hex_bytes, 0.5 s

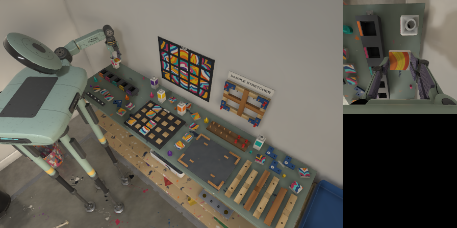R -491 1026 1447, 0 100 0, 66 0 75, 49. Base. Camera 1162, -3 77 64, 100 4 0

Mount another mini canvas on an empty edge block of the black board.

800800800800800800A796A868E800
